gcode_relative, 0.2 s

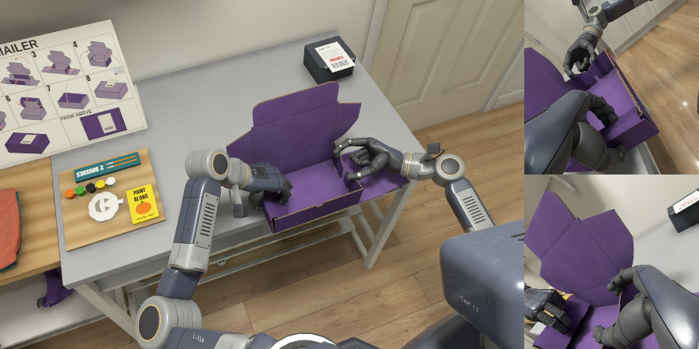R 524 -104 878, 0 98 -20, 100 2 9, 57, tips 17 12 124, 23 84 125, 8 83 125, -10 41 64, -22 40 59. L 504 100 850, 0 -5 -100, -2 100 -5, 37, tips 15 -22 124, 23 -73 125, 7 -74 124, -10 -41 62, -22 -40 56. Base. Camera 36 271 1715, 53 -17 -83, -34 -94 -2

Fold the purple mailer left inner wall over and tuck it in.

T1 G91 G1 X0.0 Y0.0 Z0.0 A0.0 B0.0 C0.0 S59.3
T2 G91 G1 X0.9 Y1.9 Z0.2 A0.4 B-0.2 C0.0 S20.5
T2 M100 (thumb) 0.2 -3.9 -0.7
T2 M100 (index) 0.0 3.2 -0.3
T2 M100 (middle) 0.0 3.3 -0.4
T2 M100 (ring) 0.0 -0.1 -1.1
